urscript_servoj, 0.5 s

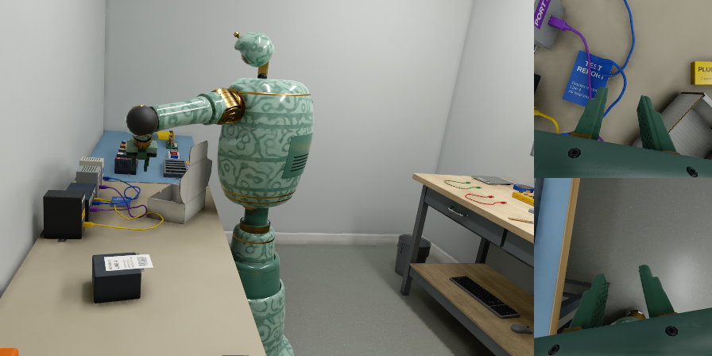R joints 85 80 -106 128 -157 79 -117, 401 -391 133, 40 -18 -90, -42 -91 -1, 37. L joints 47 82 -62 132 83 -65 33, 375 293 152, 34 -26 -90, -61 -79 0, 35. Torso joints 409. Base. Camera -890 1491 627, 48 -84 -26, -84 -52 11
servoj([1.4845, 1.4024, -1.8508, 2.2307, -2.7384, 1.3743, -2.0451]) # right
rq_move(169) # right
servoj([0.8119, 1.4296, -1.0814, 2.3117, 1.4503, -1.1318, 0.5760]) # left
rq_move(174) # left
set_torso([0.409])
set_base([0.000, 0.000, 0.0000])

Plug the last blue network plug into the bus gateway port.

servoj([1.4848, 1.4022, -1.8508, 2.2306, -2.7384, 1.3751, -2.0454]) # right
servoj([0.7055, 1.6728, -1.1482, 2.3602, 1.6327, -0.8448, -0.1392]) # left
